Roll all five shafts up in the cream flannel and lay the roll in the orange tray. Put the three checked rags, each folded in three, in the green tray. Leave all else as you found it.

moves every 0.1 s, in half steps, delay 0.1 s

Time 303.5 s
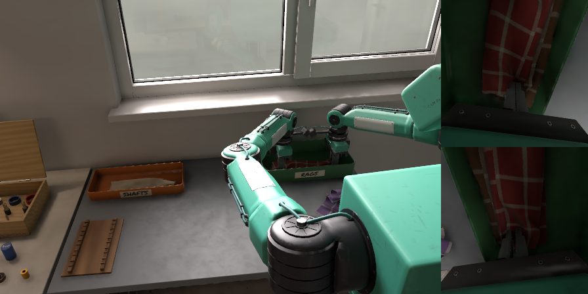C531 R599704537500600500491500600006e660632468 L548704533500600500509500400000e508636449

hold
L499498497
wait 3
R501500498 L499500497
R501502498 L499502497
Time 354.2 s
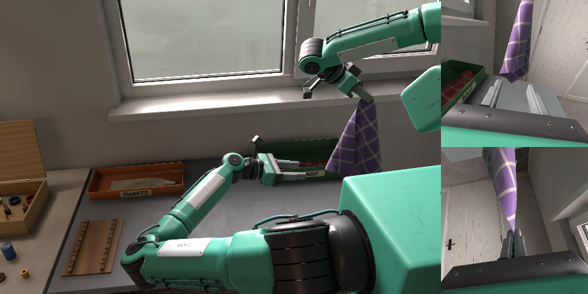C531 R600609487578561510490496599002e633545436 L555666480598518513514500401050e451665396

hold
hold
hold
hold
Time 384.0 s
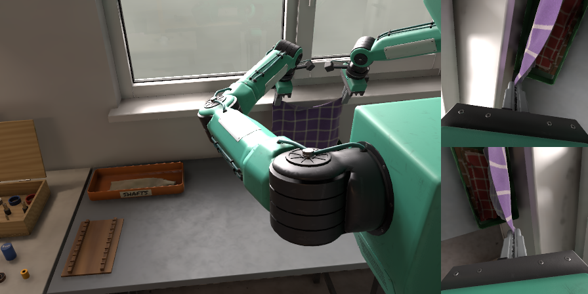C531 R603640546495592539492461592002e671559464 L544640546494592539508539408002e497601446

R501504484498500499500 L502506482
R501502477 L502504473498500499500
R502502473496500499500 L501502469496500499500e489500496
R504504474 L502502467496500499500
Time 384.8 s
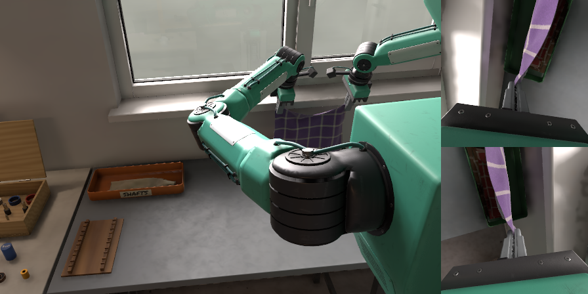C531 R604643538496594535492465593002e673557463 L545643535495594535508535407002e491604444

R502512480498500499500e505518504 L502512475498500499500
R502514480e507524504 L503514478
R502516480498500499500e507524504 L502516480497500501500
R502518482 L502518480
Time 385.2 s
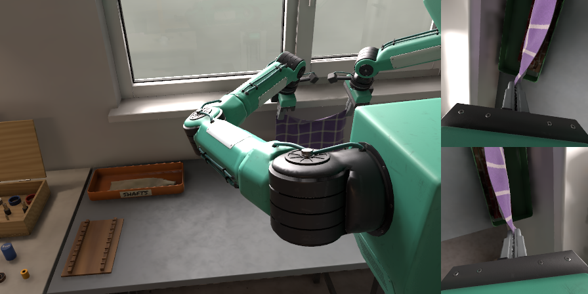C531 R605646534496594534492466594002e676560463 L545646531496594534508534406002e488607442

R502518482498500499500 L502518480498500499500
R502518482496500499500 L500518479
R501516484 L500516481496500499500
R501518484498500499500 L502518482
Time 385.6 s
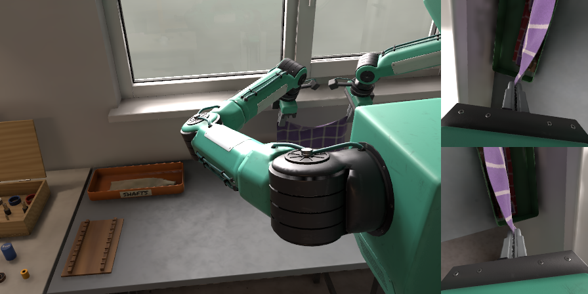C531 R605651531496595532492468594002e677562463 L545651527496595532509533406002e486609441

R501520484 L502520482
R500520485497500501500 L501520484498500499500
R500518487 L500518485
R501514490498500499500 L502516488497500501500
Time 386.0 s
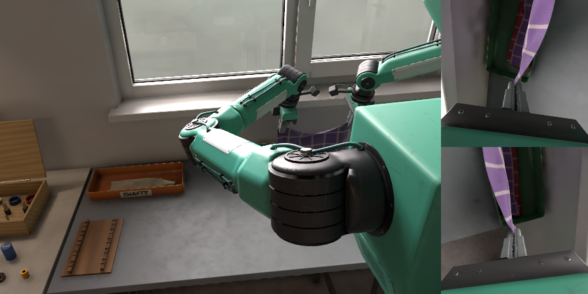C531 R605655528496595530492470595002e678564464 L546655524496595530509530405002e485612439

R501510490 L501512490497500501500
R500504494498500499500
R501500496
hold
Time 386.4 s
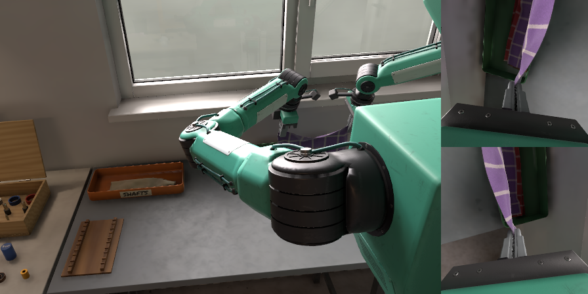C531 R605658527496596529492471595002e678565464 L546658522496596529509529405002e485614439

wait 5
R499502502 L499502502
R498508506 L498508506
R499512510502500501500 L499514510
R498516514 L500516515
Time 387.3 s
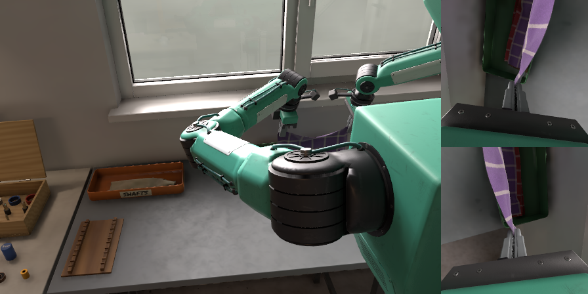C531 R605659528496596529492471595002e677566464 L546659523496596529509529405002e486614439

R497518516e479514508 L499516516503500499500
R497518516502500501500e479514508 L497516516
R497516516e483520507 L497516516502502501500
R500516515 L497516516
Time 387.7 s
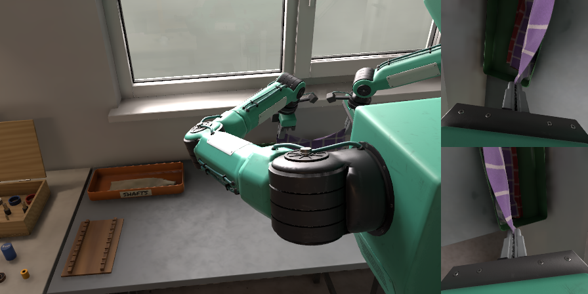C531 R605663531496595530492470595002e675569465 L545663527496595530509530405002e488615439

R499516516502500501500 L499516516502500501500
R497518516504500501500 L497518516
R497516516 L497518516504500501500
R500516515503500499500 L499516516
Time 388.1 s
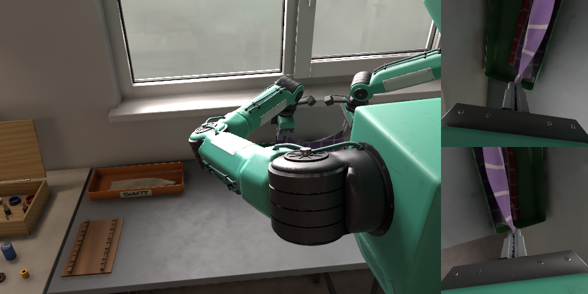C531 R604667536495595531492469595002e672573467 L545667531496595530508531405002e491616440

R500516515 L499516516
R497516516504500501500 L497516516503500499500
R496516518504500501500 L497516516504500499500
R497516516 L499516516
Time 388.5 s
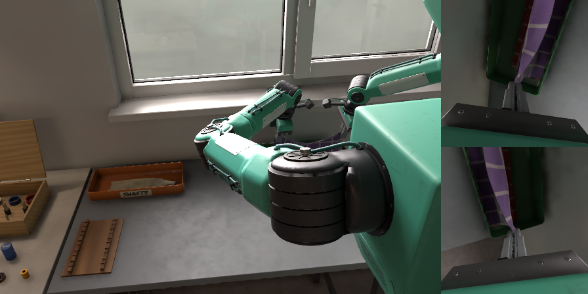C531 R604671539496595532492468594002e670576467 L545671535496595532508532406002e494617441

R499516516504500501500 L498516518504500501500
R499516516 L496516518
R498516514504500499500 L497516516504500501500
R497514516504500499500 L499514516504500501500
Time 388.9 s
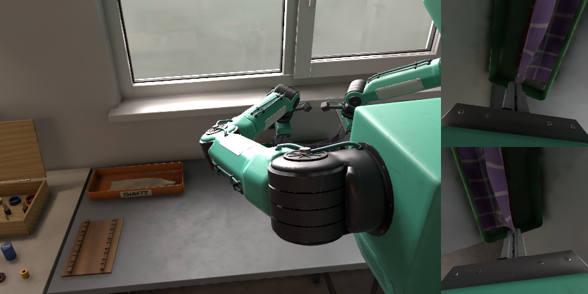C531 R604675544495594534492466594002e668581468 L544675540495594534508534406002e497618442

R497516516504500501500 L499516516504500501500
R500514515504500501500 L497516516504500501500
R500512513 L498512512
R498508508e480514502 L498506508503500499500
